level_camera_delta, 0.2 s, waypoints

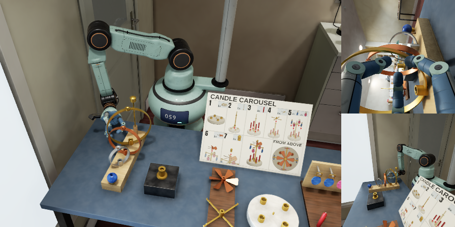R -245 836 967, 24 3 -97, 42 90 13, 25, tips 0 -21 147, 18 10 146, -18 10 147. Base. Camera 1769, 1 60 80, 100 -1 0

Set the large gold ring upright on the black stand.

R502488508501500501500t500500500i500500500m500500500 B499500500
